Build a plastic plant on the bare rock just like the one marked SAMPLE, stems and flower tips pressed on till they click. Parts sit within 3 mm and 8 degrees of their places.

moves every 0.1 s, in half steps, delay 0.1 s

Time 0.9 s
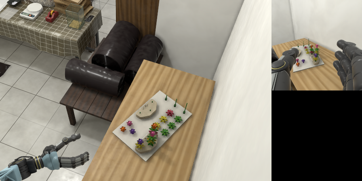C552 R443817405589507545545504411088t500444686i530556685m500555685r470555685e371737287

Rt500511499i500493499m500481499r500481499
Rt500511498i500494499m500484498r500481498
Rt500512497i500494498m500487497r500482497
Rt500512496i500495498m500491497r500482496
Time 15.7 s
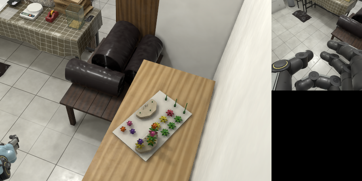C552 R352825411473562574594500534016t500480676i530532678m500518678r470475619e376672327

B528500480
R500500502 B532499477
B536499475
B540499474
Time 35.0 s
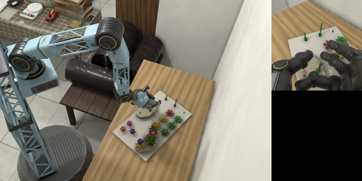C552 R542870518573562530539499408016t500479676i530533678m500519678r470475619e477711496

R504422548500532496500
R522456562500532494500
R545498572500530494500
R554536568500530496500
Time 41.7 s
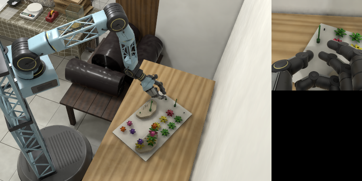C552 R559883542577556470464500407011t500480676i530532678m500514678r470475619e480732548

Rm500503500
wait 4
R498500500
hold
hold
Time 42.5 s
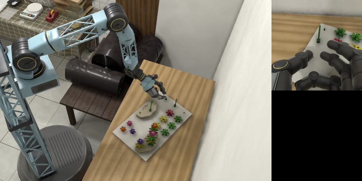C552 R559883542577556470464500407016t500479676i530532678m500518678r470475619e480732548

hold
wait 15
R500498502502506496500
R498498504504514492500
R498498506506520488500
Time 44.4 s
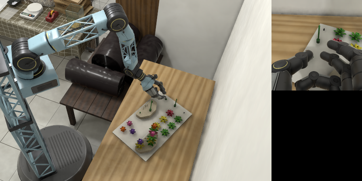C552 R559883542577555468461502408016t500479676i530532678m500518678r470475619e480733549

R498496506506526486500
R498496506508528484500
R498496508508528484500
R500500510506528484500
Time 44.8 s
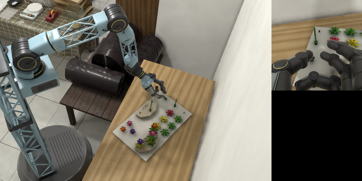C552 R558882543576549457445512417016t500479676i530532678m500518678r470475619e480737552

R502502514506528484500
R502502514508528484500
R500500512506526486500
R500500510504520488500
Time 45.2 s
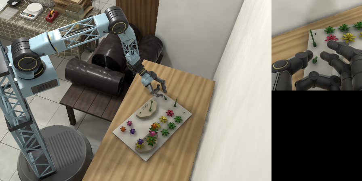C552 R559882545571544444431523431016t500479676i530532678m500518678r470475619e480743556

R502502508504512492500
R500502504502506496500
hold
hold
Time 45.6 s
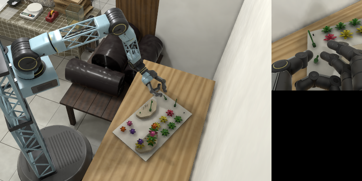C552 R559882547568542440427528437016t500479676i530532678m500518678r470475619e480747558

hold
R504506490508504498500
R508516484518508498500
R514526488518506500500
R516534500514504500500
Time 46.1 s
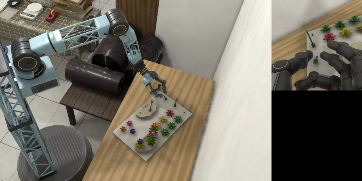C552 R559883545567543440426531440016t500479676i530532678m500518678r470475619e481747555

R514534504510504500500
R512530504508502500500
R508522500506502500500
R506514500
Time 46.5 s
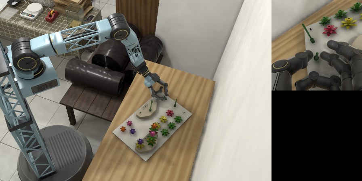C552 R562890545565549442424536446016t500479676i530532678m500518678r470475619e483752552

R502508502502500500500
hold
hold
hold
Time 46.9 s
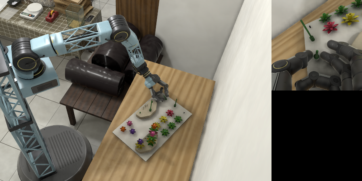C552 R563893546565550442424538447016t500479676i530532678m500518678r470475619e483754552

Rt500505500m500497501
hold
Rt500505500
Rt500503500m500497500
Rt500502500m500496500
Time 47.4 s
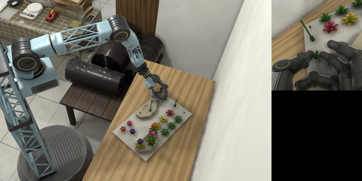C552 R563893545565550442424538447009t500484676i530532678m500516679r470475619e483754552

hold
Rm500496499
hold
hold
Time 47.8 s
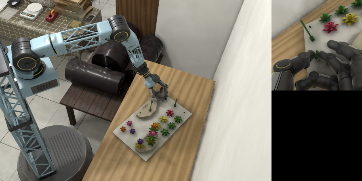C552 R563893545565550442424538447004t500485676i530532678m500512679r470475619e483754552

Rm500497499
Rt500501500m500496499
Rt500502499m500495498
hold
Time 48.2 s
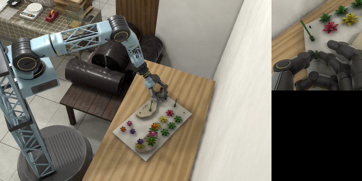C552 R563893545565550442424538447003t500485676i530532678m500511678r470475619e483754552

Rt500503498
hold
hold
R502496500500500506500
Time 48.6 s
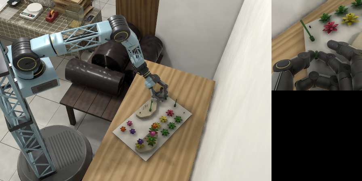C552 R563893545565550442424538447002t500485675i530532678m500510678r470475619e483754552

R504492500498500514500
R506486500496500520500
R506484502496500524500
R508476504496500528500
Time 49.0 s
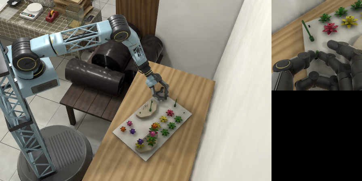C552 R564891545559556441420528447002t500485675i530532678m500510678r470475619e484751550

R510470502496500528500
R508470500496500518500
R500472498
R478474490
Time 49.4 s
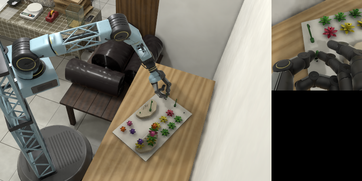C552 R565886546550562440417514446002t500485675i530532678m500510678r470475619e484746545

R456476480500498502500
R438480468498498504500
R426486461498498504500
R422490459498498504500
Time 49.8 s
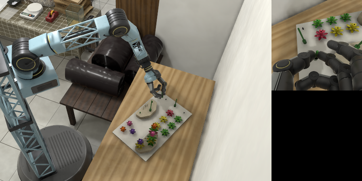C552 R555881541550563440418512444002t500485675i530532678m500510678r470475619e483737543

R422494455500498506500
R424498451500498508500
R428500445498498508500
R434496436498496508500
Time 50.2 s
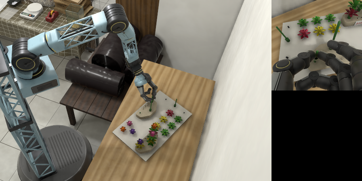C552 R538880531549565442419509442002t500485675i530532678m500510678r470475619e481728540

R440494430498494508500
R446494432498494508500
R450498438498494506500
R460502454
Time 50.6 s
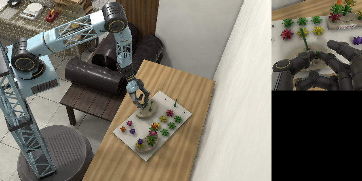C552 R526879517548567443421504438002t500485675i530532678m500510678r470475619e480721534

R472504468498500502500
R486504484
hold
hold
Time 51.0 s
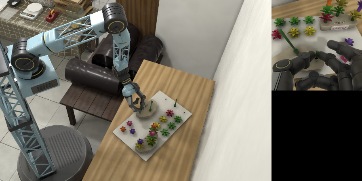C552 R520880511548567443422502437002t500485675i530532678m500510678r470475619e480720531

R500500500
R500500500500500502500
R500504500496500508500
R500508502492500512500
R500510502492500510500
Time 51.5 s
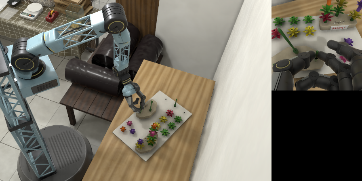C552 R520880511546567442422500438002t500485675i530532678m500510678r470475619e480720531

R502510502
R500508500
R500508500
R500510500
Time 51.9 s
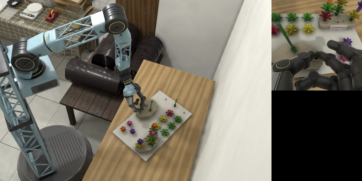C552 R520882511543567440422494438002t500485675i530532678m500510678r470475619e481723533

R500510500
R500510500
R500508500
hold
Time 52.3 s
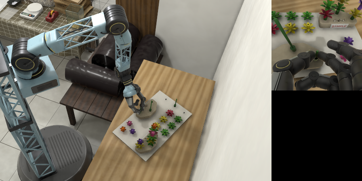C552 R520884511543567440422494438002t500485675i530532678m500510678r470475619e481725533

hold
R498500500
hold
R500502502
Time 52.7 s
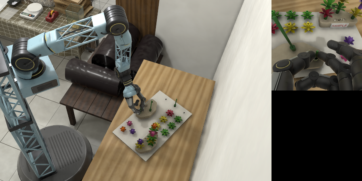C552 R520885511543567440422494438002t500485675i530532678m500510678r470475619e482725533

R500508500
R500514500
R500518500
R500518500
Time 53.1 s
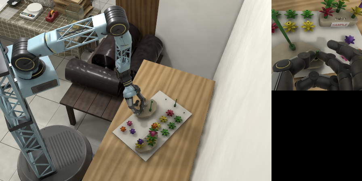C552 R520886511543567440422494438002t500485675i530532678m500510678r470475619e482727533

R498516500t500499502m500500501
R498518500
Rt500499501
R498516498
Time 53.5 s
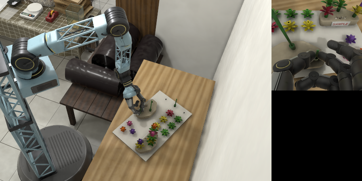C552 R521887511544566439422495438002t500486675i530532678m500511678r470475619e483728534

R498504498
R498494498
R500494498
hold
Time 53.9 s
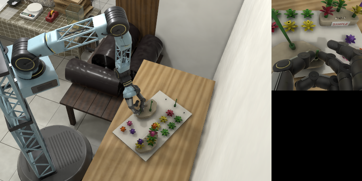C552 R520887511544567440422494438004t500485676i530532678m500511679r470475619e482727534

R500498500
R500498500t500500501
Rt500497499m500503500
hold
Rt500497499
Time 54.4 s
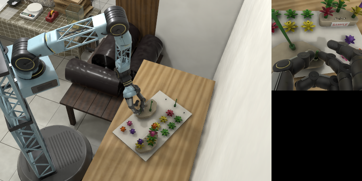C552 R520886511543567440422494438006t500483676i530532678m500512679r470475619e482726534

Rt500495500m500503500
Rt500495501
Rm500503500
hold
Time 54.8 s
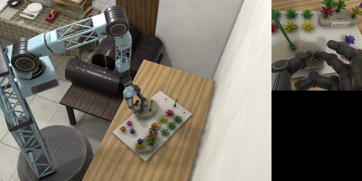C552 R520886511543567440422494438015t500478676i530532678m500516679r470475619e482726534

Rt500499500m500503500
hold
Rm500503500
hold
Rm500502500
Rm500501499
R498498502
R492484514500504500500
R486464524502508498500
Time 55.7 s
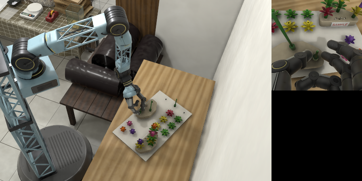C552 R520886511543567440422494438020t500477676i530532678m500520678r470475619e482726534

R488440518502518498500
R500426500500530498500e480444482
R524424474500534498500
R544432454500532500500
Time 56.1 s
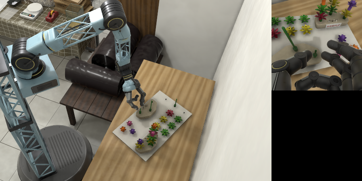C552 R518875514537567435415496448020t500477676i530532678m500520678r470475619e478717533

R562448444498528500500
R574462441498524498500
R582478439498518498500
R586488439500516498500
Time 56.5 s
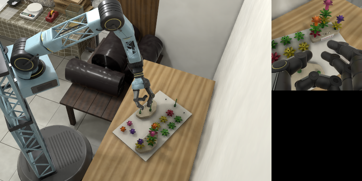C552 R530863503523566429406497467020t500477676i530532678m500520678r470475619e477712524

R588498443500516498500
R592504447500514498500
R592514451498516498500
R590520455498518498500
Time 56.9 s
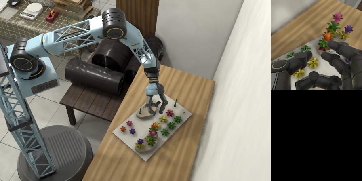C552 R549862491514566427402497478020t500477676i530532678m500520678r470475619e481719516

R580528463498520498500
R572534471498522496500
R552542484498526496500
R528552498498530496500
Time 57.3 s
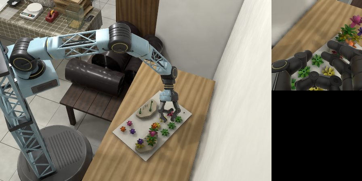C552 R566868483502566425400498495020t500477676i530532678m500520678r470475619e488739512

R492558518500528496500
R456556534500524498500
R432546540498516498500
R424538539498510498500
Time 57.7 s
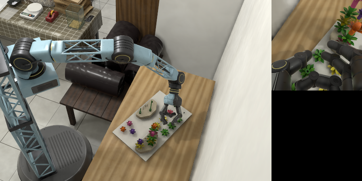C552 R565879486487566426401499516020t500477676i530532678m500520678r470475619e491757514

R434528532
R450518524
R470510514
hold
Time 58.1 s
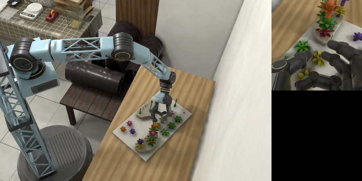C552 R551886493485565425402501520020t500477676i530532678m500520678r470475619e490754518

hold
R500502498
R498510496500502500500
R498518492
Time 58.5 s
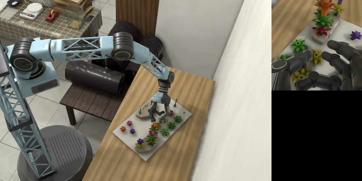C552 R550886493485565426402500520020t500477676i530532678m500520678r470475619e490754518

R498524488
R498526488
R498522494
R498514498
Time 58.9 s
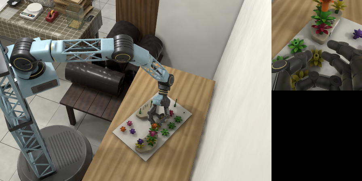C552 R549891491484565426402500521020t500477676i530532678m500520678r470475619e491758517

R500506500
hold
hold
hold
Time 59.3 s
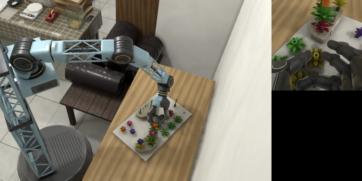C552 R549893491484565426402500521020t500477676i530532678m500520678r470475619e491760517

Rt500506500m500496500
hold
Rm500496500
Rm500497500
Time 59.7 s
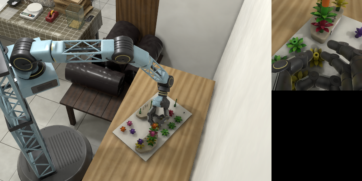C552 R549893491484565426402500521014t500481676i530532678m500518678r470475619e491759517

Rt500504500m500495500
Rt500505499
Rt500507499m500495500
Rt500508497m500493498
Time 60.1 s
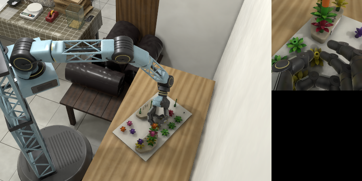C552 R549893491484565426402500521012t500482677i530532678m500517679r470475619e491759517

Rt500509496m500492497
Rm500493497
hold
hold
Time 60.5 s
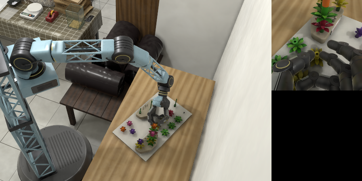C552 R550893491484565426402500521009t500484676i530532678m500516679r470475619e491759517

R498492500
R498480500
R498470500
R500462500
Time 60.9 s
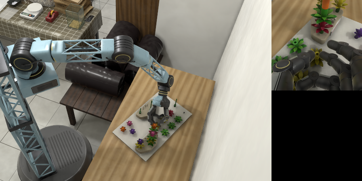C552 R549891491484565426402501521009t500484676i530532678m500516679r470475619e491757517

R514444496500492502500
R524428496500482502500
R518422500500476500500
R504424504498470500500
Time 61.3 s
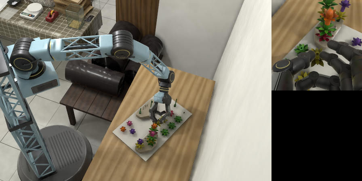C552 R552880490489565425401500515009t500485675i530532678m500516679r470475619e489747516

R484434512498468502500
R466446518498468502500
R452460522496466500500
R444470526496466500500
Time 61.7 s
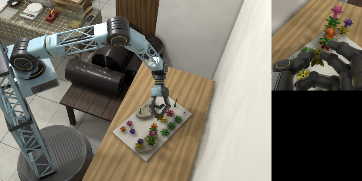C552 R550866492506564424400499491009t500485675i530532678m500517679r470475619e484727518

R438480530498468500500
R436490532498470500500
R438500532498468502500
R442506532498468502500
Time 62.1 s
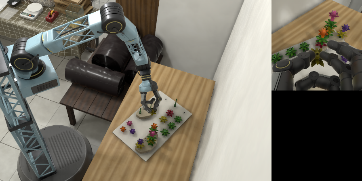C552 R537861499526563426406500467009t500485675i530532678m500517679r470475619e478713524

R448514532498468500500
R454520532498468500500
R460526532498468500500
R466528528500472500500e504516516
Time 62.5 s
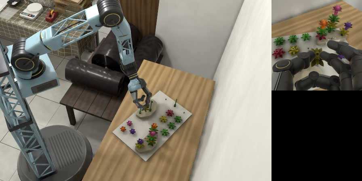C552 R526864506543562434417498445009t500485675i530532678m500517679r470475619e475710531

R472528524500478500500
R478522518500486500500
R488512512
R496504504500498500500
